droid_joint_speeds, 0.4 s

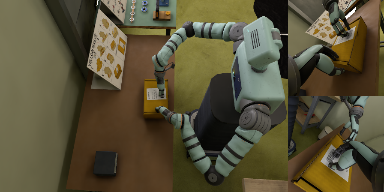R joints 62 40 -54 95 108 -76 -14, 465 -31 901, 2 0 -100, -4 100 0, 25, tips 11 20 104, 17 57 105, 4 58 104. L joints 37 53 -42 124 55 -63 45, 455 112 895, 17 -14 -98, -74 63 -22, 36, tips 13 -15 104, 18 -63 105, 3 -64 105. Torso joints 252. Base. Camera 478 605 2183, 6 -42 -90, -100 -6 -4

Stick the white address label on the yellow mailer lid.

[0.05, -0.10, -0.04, -0.04, -0.06, 0.02, 0.07, 0.76, -0.004, 0.012, -0.002, 0.000, -0.004, 0.000, 0.000, -0.001, -0.001, 0.00, 0.00, 0.00, -0.01, 0.00, 0.01, -0.01, 0.55, 0.000, 0.000, 0.000, 0.000, 0.000, 0.000, 0.000, 0.000, 0.000, 0.000, 0.000, 0.000, 0.000]
